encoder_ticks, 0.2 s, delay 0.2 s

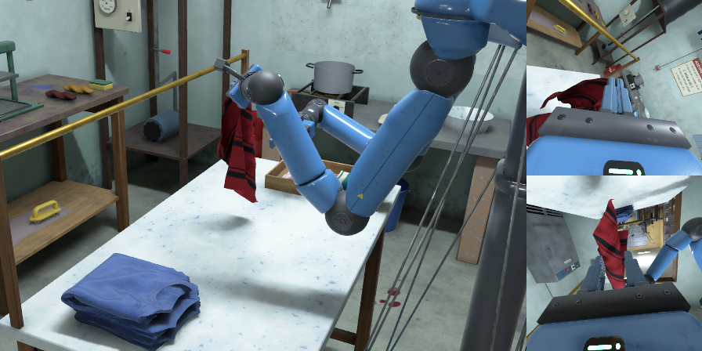R joints 18 11 96 80 -101 -75, 515 -130 191, 17 96 -21, -98 17 0, 36. L joints 2 17 130 51 -82 -161, 565 60 396, 63 -75 -23, -44 -58 68, 2. Torso joints 670. Base. Camera -20 1340 759, 34 -86 -39, -92 -39 5
2252,2168,3140,2961,898,1194,36,2068,2246,3528,2623,1110,220,2,670,0,0,2048

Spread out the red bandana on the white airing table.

2252,2167,3140,2961,898,1194,36,2061,2185,3515,2619,1144,205,0,670,0,0,2048
